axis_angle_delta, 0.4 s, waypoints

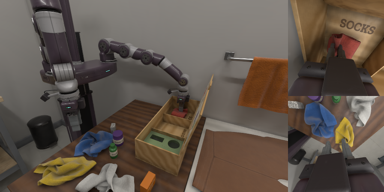R 333 -318 191, 0 0 -100, 71 -70 0, 36. L 617 278 49, 0 11 -99, 5 -99 -11, 13. Base. Camera 813 -585 532, -46 79 -41, 87 50 -1

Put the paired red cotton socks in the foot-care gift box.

left position: 0.0 -0.7 -0.1; rotation: 0.17 0.99 0.02 0.1; gripper: 0.6
base: 0.0 0.0 0.0
